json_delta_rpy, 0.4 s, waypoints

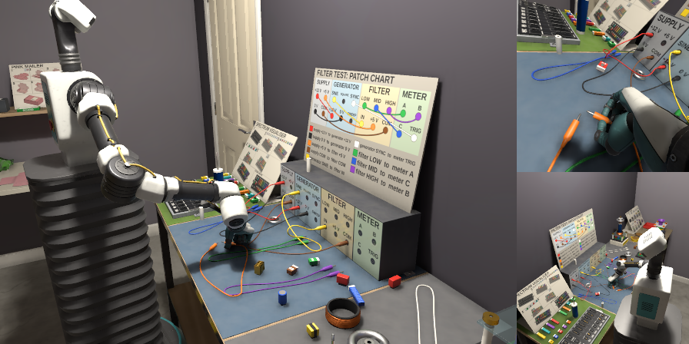R 315 -438 -5, -17 25 -95, 83 55 0, 1, tips 18 35 105, 19 57 107, 6 43 68, -10 40 60, -21 40 54. Base. Camera -219 -1464 637, 51 80 -32, 84 -55 -3

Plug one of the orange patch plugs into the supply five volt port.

{"arm": {"position": {"x": 0.0, "y": 0.1, "z": 10.6}, "rotation": {"roll": 0.0, "pitch": 0.2, "yaw": 0.0}, "grip": 0.00, "thumb": {"thumb_x": 1.7, "thumb_y": 16.5, "thumb_z": -9.2}, "index": {"index_x": 2.8, "index_y": -15.4, "index_z": -9.0}, "middle": {"middle_x": 0.0, "middle_y": 1.0, "middle_z": -3.9}, "ring": {"ring_x": 0.0, "ring_y": 1.8, "ring_z": -3.6}, "little": {"little_x": -0.2, "little_y": 1.4, "little_z": -2.2}}, "base": {"forward": 0.1, "left": 0.1, "turn_left": 0.0}}
